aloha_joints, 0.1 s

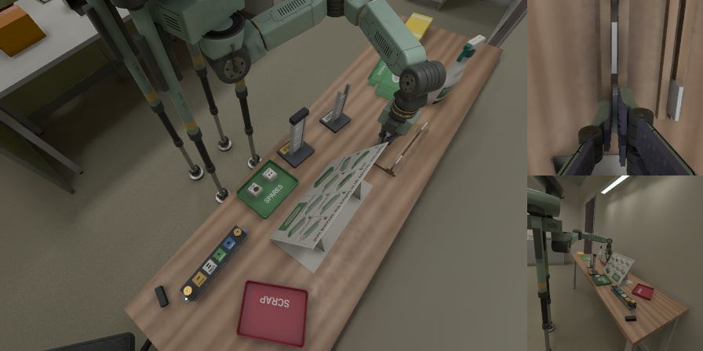R joints -67 105 93 101 76 84 -120, 714 142 74, 0 0 -100, 100 -5 0, 4. Torso joints 510. Base. Camera 745 -430 745, -33 34 -88, 78 63 -5
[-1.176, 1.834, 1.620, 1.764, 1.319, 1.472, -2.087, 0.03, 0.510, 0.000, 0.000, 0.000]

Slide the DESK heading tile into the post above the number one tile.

[-1.177, 1.840, 1.612, 1.762, 1.311, 1.478, -2.085, 0.00, 0.510, 0.000, 0.000, 0.000]
